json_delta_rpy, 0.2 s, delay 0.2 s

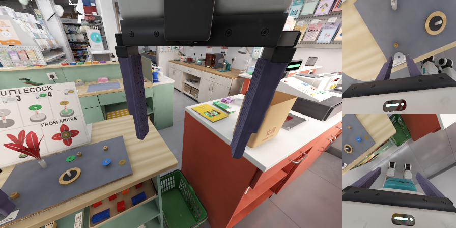R 302 41 310, 0 0 -100, 0 -100 0, 128. L 190 521 39, 0 0 -100, 42 -91 0, 46. Base. Camera 157 24 431, 84 23 -50, 27 -96 0

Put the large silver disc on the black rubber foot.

{"left": {"position": {"x": 0.3, "y": 0.0, "z": -3.5}}}
